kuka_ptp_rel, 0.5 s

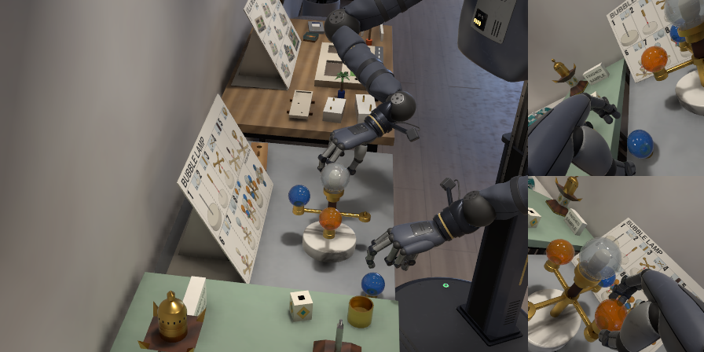R joints 59 17 -106 104 -4 -86 104, 493 10 959, 35 0 -94, 93 4 35, 43, tips 16 16 124, 25 74 125, 6 74 126, -10 43 56, -22 42 51. L joints 44 66 -91 102 -27 -23 111, 498 288 905, 26 -18 -95, -94 18 -29, 66, tips 15 -6 124, 24 -87 125, 6 -87 125, -10 -40 66, -21 -39 60. Torso joints 864. Camera 1175 1264 1864, -31 -78 -54, -93 36 2

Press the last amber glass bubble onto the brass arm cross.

R: PTP_REL {A1 -1.16, A2 -0.32, A3 -0.41, A4 -1.94, A5 -1.15, A6 1.27, A7 0.60}
R: GRIP(28.2)
L: PTP_REL {A1 0.03, A2 -0.03, A3 -0.01, A4 -0.06, A5 0.04, A6 0.04, A7 -0.01}
L: GRIP(65.9)
